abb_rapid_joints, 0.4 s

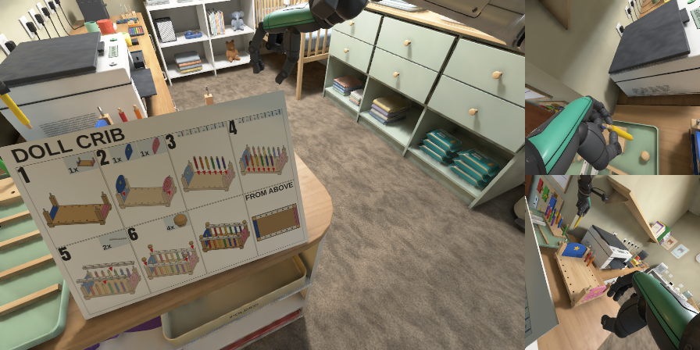R joints 109 10 -88 53 123 -51 -35, 653 107 259, 10 28 -96, 34 89 29, 34, tips 15 22 124, 24 71 125, 6 71 125, -10 40 66, -21 39 60. L joints -14 122 11 72 87 -69 72, 523 646 241, 1 1 -100, -29 -96 -1, 3, tips 18 -34 106, 18 -58 108, 7 -45 62, -10 -42 56, -22 -41 51. Torso joints 191. Base. Head 11 34. Camera 169 18 458, 69 16 -71, 19 -98 -4
T_ROB_R: MoveAbsJ [109.5,10.2,-87.8,52.5,122.6,-50.8,-34.9], vmax, fine, tool0;
T_ROB_R: g_MoveTo 33.7;
T_ROB_R: Set_thumb [14.9,22.2,124.2];
T_ROB_R: Set_index [23.7,70.8,125.1];
T_ROB_R: Set_middle [6.1,70.9,124.8];
T_ROB_R: Set_ring [-9.7,40.2,65.7];
T_ROB_R: Set_little [-21.4,39.3,59.6];
T_ROB_L: MoveAbsJ [-13.9,121.9,10.5,71.7,87.5,-68.5,72.2], vmax, fine, tool0;
T_ROB_L: g_MoveTo 2.6;
T_ROB_L: Set_thumb [17.7,-33.8,105.9];
T_ROB_L: Set_index [18.3,-57.6,108.2];
T_ROB_L: Set_middle [6.6,-45.3,62.5];
T_ROB_L: Set_ring [-9.9,-42.2,56.0];
T_ROB_L: Set_little [-21.7,-41.3,50.8];
Set_torso [190.6];
Set_base [0.0,0.0,0.0];
Set_head [11.4,34.3];

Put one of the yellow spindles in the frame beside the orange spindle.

T_ROB_R: g_MoveTo 33.5;
T_ROB_R: Set_thumb [15.0,22.3,124.3];
T_ROB_R: Set_index [23.6,70.6,125.1];
T_ROB_R: Set_middle [6.1,71.0,124.8];
T_ROB_R: Set_ring [-9.7,39.6,65.7];
T_ROB_R: Set_little [-20.9,39.1,59.6];
T_ROB_L: MoveAbsJ [-23.3,127.1,20.0,69.2,92.6,-61.4,61.5], vmax, fine, tool0;
T_ROB_L: g_MoveTo 0.0;
T_ROB_L: Set_thumb [17.7,-37.6,104.1];
T_ROB_L: Set_index [19.4,-51.6,105.7];
T_ROB_L: Set_middle [6.6,-44.9,62.8];
T_ROB_L: Set_ring [-10.4,-41.7,56.7];
T_ROB_L: Set_little [-21.2,-40.8,51.0];
